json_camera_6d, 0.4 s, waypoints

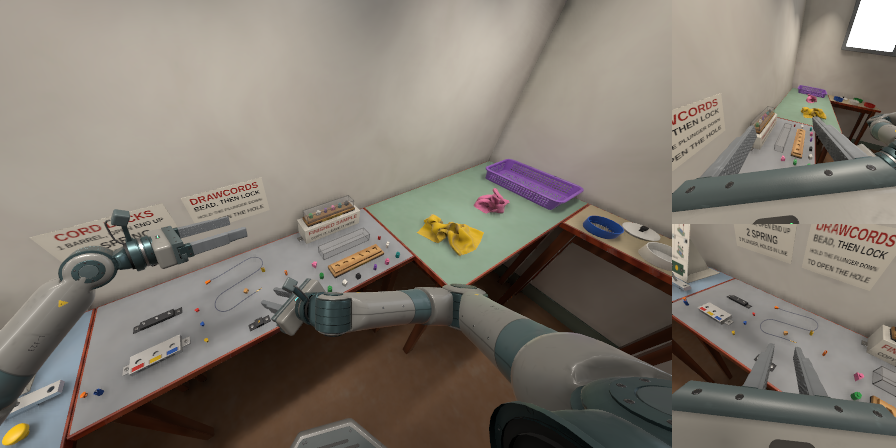R -181 210 638, -68 12 72, 55 -56 61, 36. L -268 8 580, 72 -28 63, 69 25 -68, 104. Base. Camera 731, 0 -74 -67
{"right": {"position": [-0.181, 0.210, 0.638], "rotation": [-0.480, -0.818, -0.316, 0.554, -0.562, 0.614], "gripper": 0.036}, "left": {"position": [-0.268, 0.008, 0.580], "rotation": [-0.035, -0.928, -0.371, 0.692, 0.246, -0.679], "gripper": 0.104}, "base": [0.000, 0.000, 0.000]}

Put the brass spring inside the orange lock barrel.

{"right": {"position": [-0.232, 0.247, 0.658], "rotation": [-0.478, -0.820, -0.316, 0.555, -0.561, 0.615], "gripper": 0.036}, "left": {"position": [-0.352, 0.082, 0.563], "rotation": [0.021, -0.974, -0.224, 0.804, 0.149, -0.575], "gripper": 0.039}, "base": [0.000, 0.000, -0.001]}
